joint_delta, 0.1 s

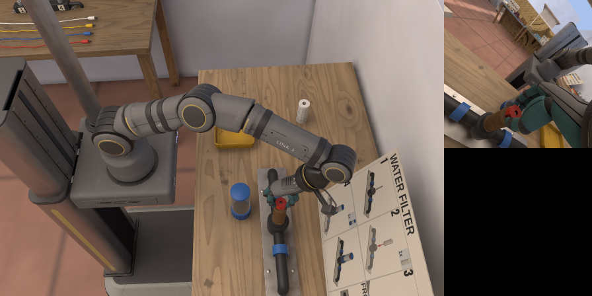R joints 6 57 -28 51 12 112 161, 463 -170 174, 0 0 -100, -98 18 0, 21, tips 14 22 104, 17 55 106, 3 55 105. Torso joints 563. Base. Camera 364 -583 1053, -4 55 -83, 100 -2 -6

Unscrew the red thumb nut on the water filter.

R407412502656328344244485t501519495i500486495m501494498
